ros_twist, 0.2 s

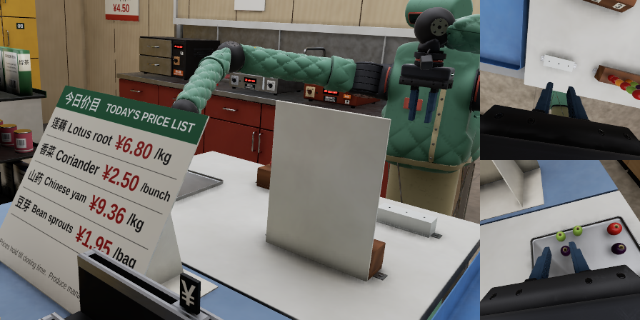R 985 -599 73, 70 -12 -71, -17 -99 0, 36. L 745 58 289, 0 0 -100, -16 -99 0, 28. Base. Camera 1923 208 476, -84 -46 -28, -49 87 5

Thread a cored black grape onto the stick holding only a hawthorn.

right_twist: {linear: {x: 0.046, y: -0.037, z: -0.025}, angular: {x: 0.00, y: 0.00, z: 0.00}}
right_gripper: {position: 0.036}
left_twist: {linear: {x: 0.000, y: 0.000, z: 0.000}, angular: {x: 0.00, y: 0.00, z: 0.00}}
left_gripper: {position: 0.028}
cmd_vel: {linear: {x: 0.000, y: 0.000}, angular: {z: 0.00}}
